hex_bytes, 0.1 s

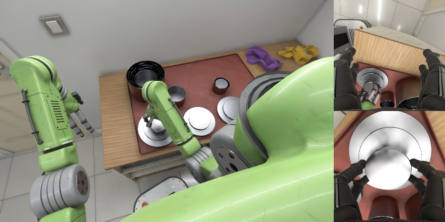R -43 709 341, 0 100 -1, -93 0 37, 83, tips 19 -52 147, 18 47 147, -18 47 146, -18 -52 147. L -346 557 290, 0 100 0, -50 0 87, 126, tips 18 74 147, 18 -74 147, -18 -74 147, -18 74 147. Base. Head -30 60. Camera 776, 0 87 50, 100 0 0

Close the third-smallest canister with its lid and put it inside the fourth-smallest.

74879176E7F57E77FF764800800800800800800800800800800800800800800800800800800000800800800800800800800800800800800800800800800800800
